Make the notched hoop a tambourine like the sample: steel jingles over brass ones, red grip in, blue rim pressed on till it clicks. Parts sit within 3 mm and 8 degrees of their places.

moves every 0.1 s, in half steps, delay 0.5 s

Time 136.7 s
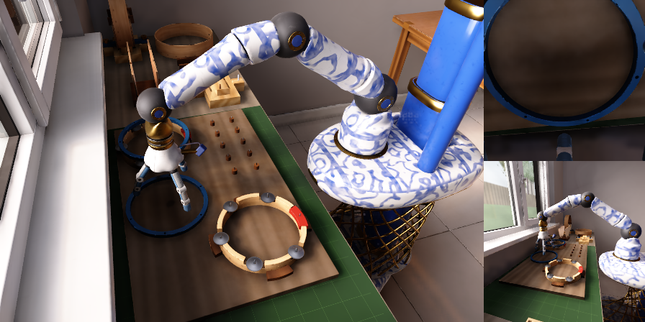C542 R453670411501600501463501407142t500417647i571541647m429541647e525579441

Rt500496498i503502498m496502498
hold
Ri504502498
Ri502501499
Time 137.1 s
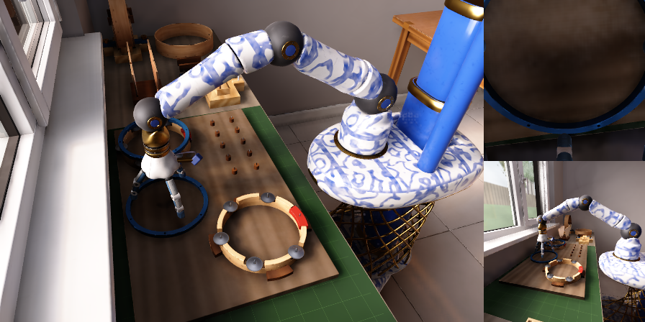C542 R451675411500600501460501408142t500417647i571541647m429541647e522584440

hold
hold
hold
hold
hold
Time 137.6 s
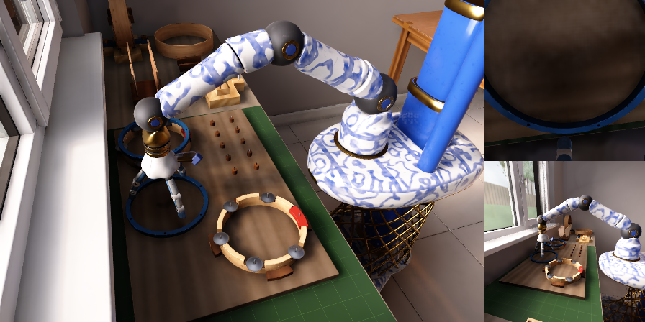C542 R451675411500600501460500408142t500413645i575544645m425543645e522584440

R500520502
R500538502
R498544502
R500536502
R500522502
R500506500
hold
Rt500500499
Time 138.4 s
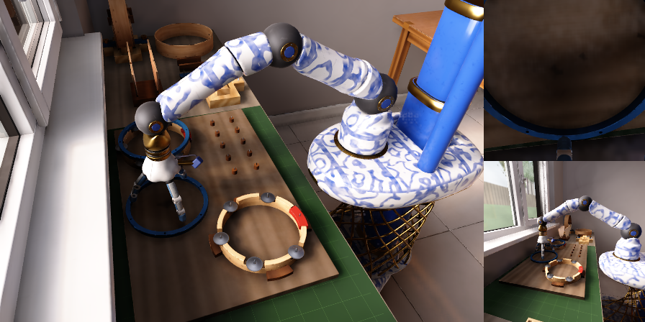C542 R451679411500600501460501408142t500413645i575544645m425543645e521585440

Rt500493496i505502497m495503497
Rt500492495i506503496m494503496
Rt500491495m494503497
Rt500492495i506504496m494504496
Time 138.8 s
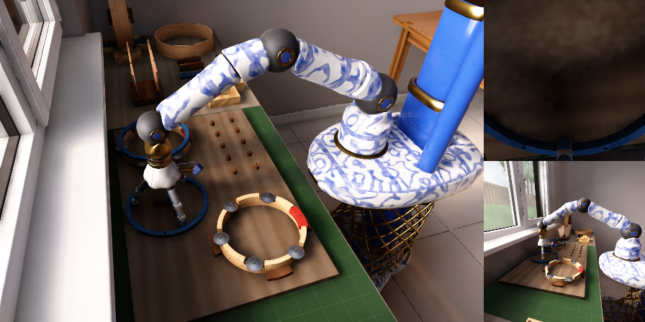C542 R451684412500600500460500408142t500413645i575544644m425543645e520587440

Rt500491495i505504496
Rt500490494m495505496
Ri505505496m496506496
Rt500491495i504506496m496507496
Ri504507496
hold
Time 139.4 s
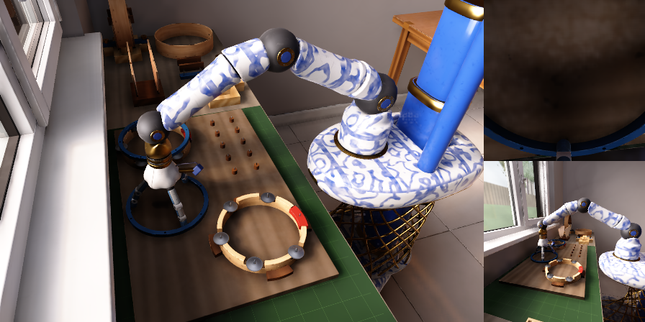C542 R451684412500600500460500408142t500408641i578544643m422544643e520587440

hold
R500480500
R502456500
R508434497500504500500
R521426492500508500500
R554448480500510500500
R588480467500512498500
R605496461500514498500
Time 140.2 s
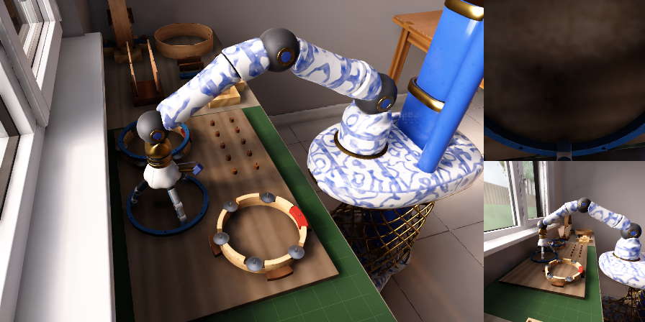C542 R451683412500600500460500408142t500407642i578545642m423545643e520587440

R607500461500514498500
R609500459500514498500
R607500459500514498500
R605500461500512500500
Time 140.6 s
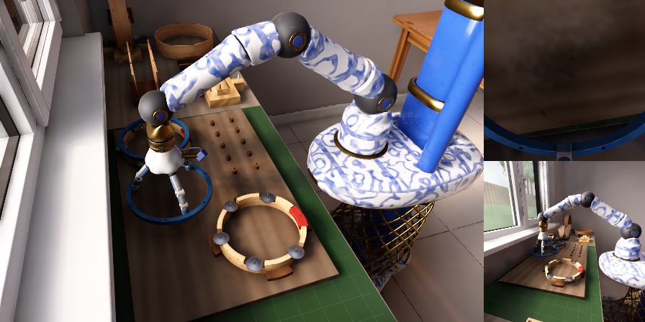C542 R457670410499600500456500410142t500407642i578545642m423545643e526577440

R605500461500512498500
R601500462500512498500
R590500467500512498500
R571500473500510498500
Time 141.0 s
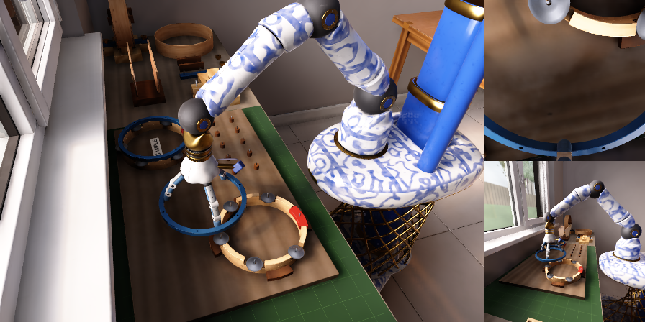C542 R480669401500600500446500416142t500407642i578545642m423545643e540565437

R550500481500506498500
R527500491
hold
hold
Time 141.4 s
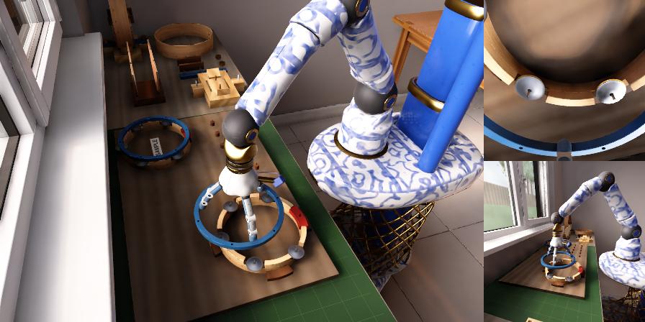C542 R502670392499600500438500421142t500407642i578545642m423545643e552558434

hold
hold
hold
hold
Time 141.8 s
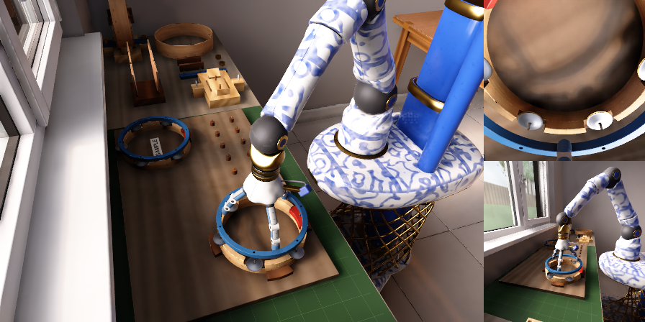C542 R514670388500600501434500425142t500407642i578545642m423545643e557555433

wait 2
R500504498498500500500
R500510496498498500500
R500512496
R498508498
hold
R500500502
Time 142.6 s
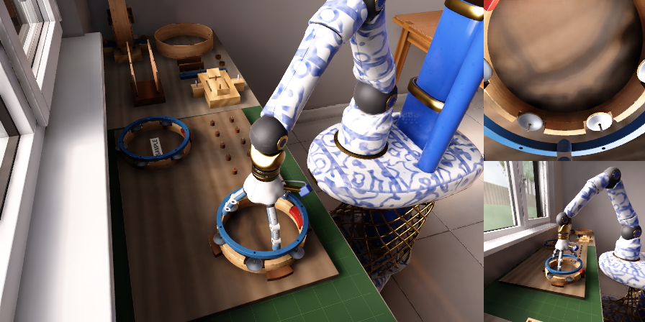C542 R514670388500600501434501424142t500407642i578545642m423545643e557555433

hold
hold
hold
hold
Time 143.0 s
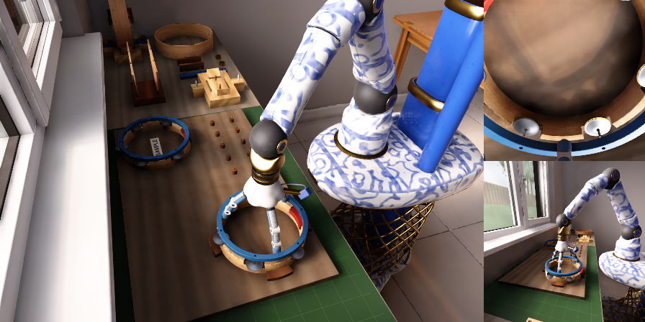C542 R514672387500600500435500424142t500407642i578545642m423545643e556556432

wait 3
R500502500
R500504500
R500504500500500498500
R500504500
R500504500
R500504500
R500504502500498500500
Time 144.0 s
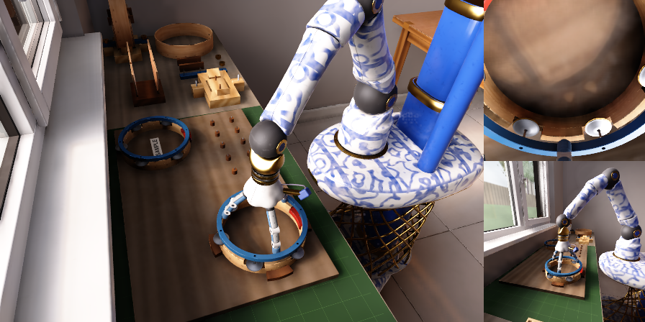C542 R513672388500600500435500424142t500407642i578545642m423545643e556556432

hold
hold
R500500498500502500500
hold
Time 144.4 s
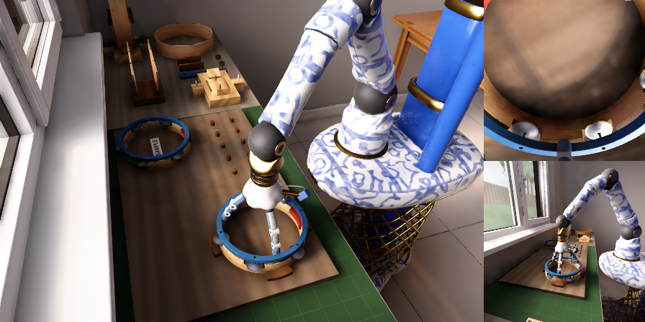C542 R513673387501600500435501424142t500407642i578545642m423545643e555557432

R500500498500504500500
R500500500500502502500
R500502500
R502504500500498502500
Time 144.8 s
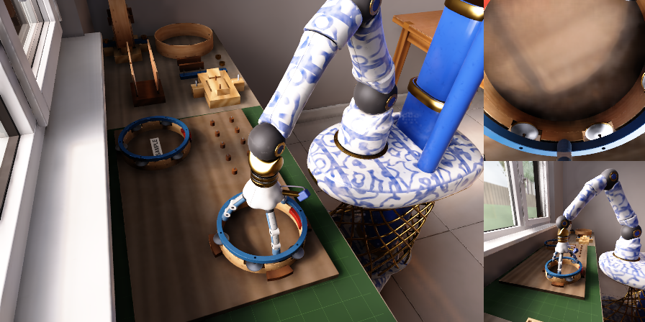C542 R513674388501600500436501423142t500407642i578545642m423545643e555557432

hold
hold
R500502500
hold
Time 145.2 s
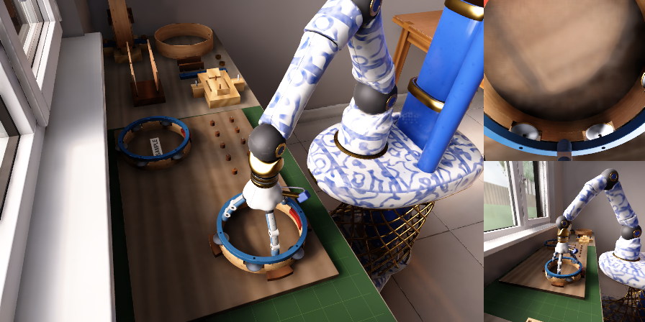C542 R513674387501600500435500424142t500407642i577546642m423545643e555557432

hold
Rt500516505i489492504m510493503
R500500500
R500498500i489492504m510493503
R500494502m505497501
R502484502
R502478502t500502500
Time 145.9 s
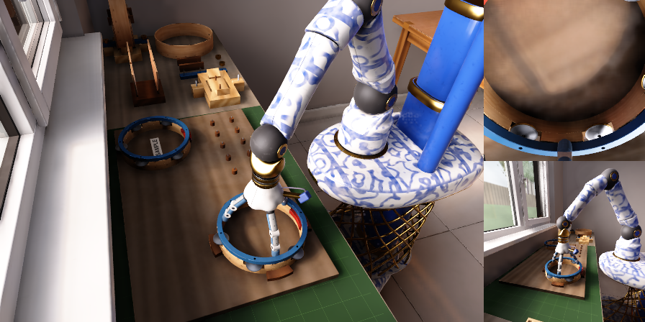C542 R514675387500600500435499424142t500407642i577546642m423545643e555557431

R502484502t500504502i491494503m510494503
Rt500520504i472484503m529484503
Rt500500499i502501500m499501500
hold
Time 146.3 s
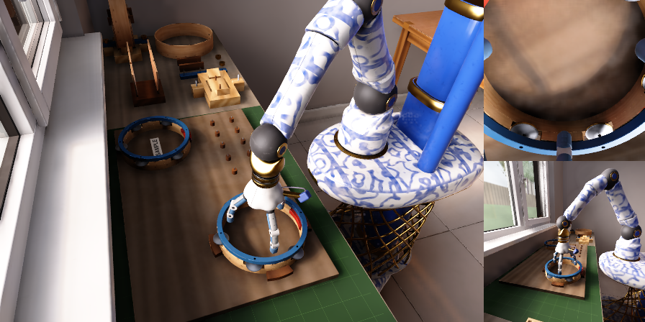C542 R514674388500600500435500424136t500423647i565538646m434538646e555557432

Rt500489497i512507497m488507497
Rt500484496i510506498m491505499
Rt500481492i516509493m485509494
Rt500483492i519511490m481511491
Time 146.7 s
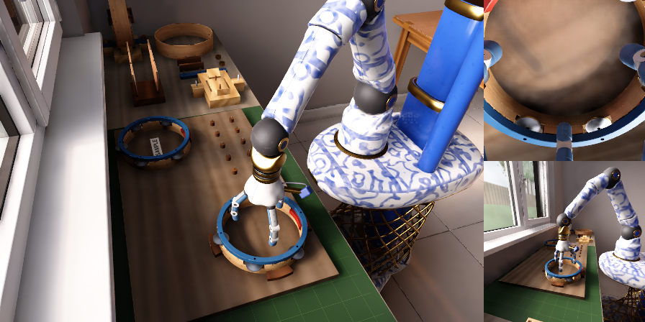C542 R514671388500600500435500424104t500435650i550529650m450529649e557556433

Rt500487493i518510490m482510490
Rm487507493
Rt500493496i507504496m492505495
Rt500494496i505503497m495503496
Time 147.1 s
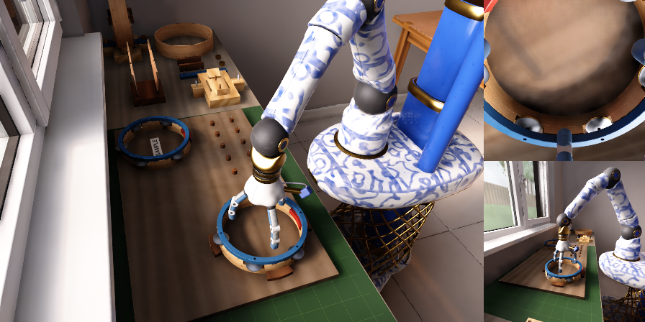C542 R514671388500600500435500424140t500418645i566538647m435538647e557556433

Ri503502498m497502498
Rt500498499
hold
hold
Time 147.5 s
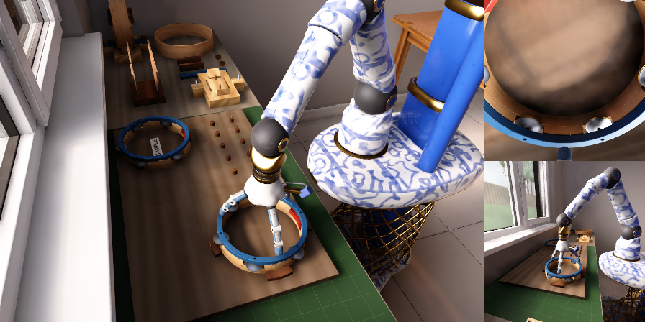C542 R514671388500600500435500424142t500401636i586549637m414549637e557556433

R500508500
R500516500
R500518500
R500518500
R500518500
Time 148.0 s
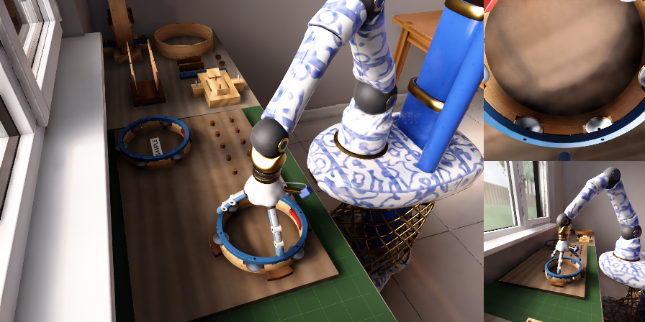C542 R514671388500600500435500424142t500396633i589552635m410552634e557556433

R500524500m502499501
R500528500t500503502i498499502m503498502
R502528500t500505503i496498503m505497504
R502528502t500507505i493497506m508496506
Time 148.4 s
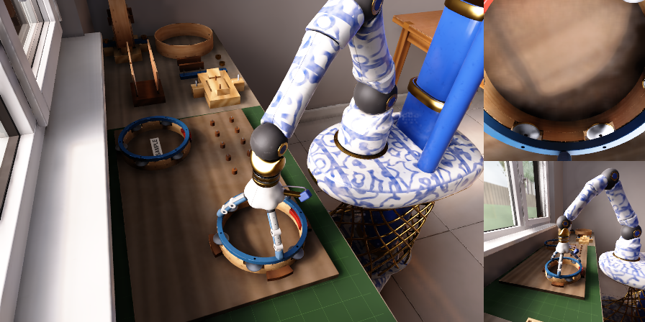C542 R514674388500600500435500424142t500396633i590552634m410552634e555557432

Rt500508506i490495508m510495509
R500516500i488493510m512494510
R500500500
R500486500i498498502m502498502
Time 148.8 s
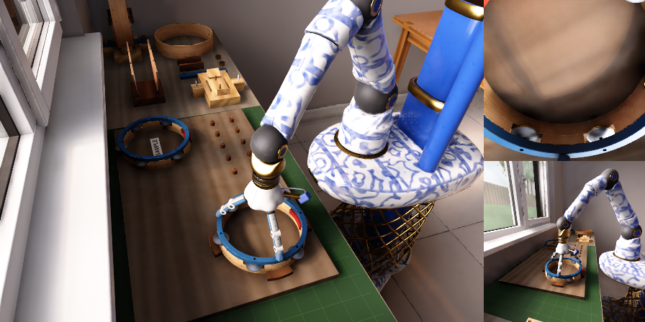C542 R514675388500600500435500424142t500394631i592553632m408553632e555557431

R500476502i499498501m502499501
R500480500t500503502i502500497m498501497
Ri502501498m498501498
hold
hold
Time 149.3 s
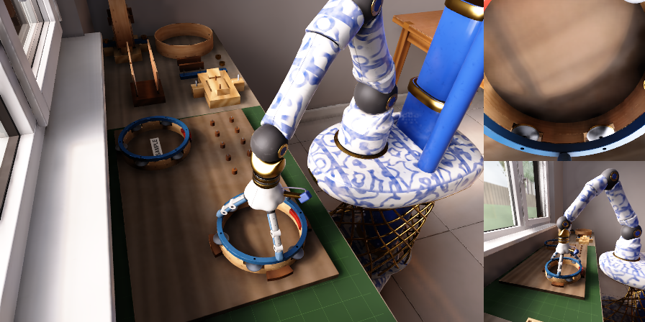C542 R514675388500600500435500424142t500397634i590552635m410552635e555557432

Rt500517509i481489512m519489512
Rt500519510i477487514m523487514
R500502502t500512507i485492510m515491510
R500508502i494497503m506497503
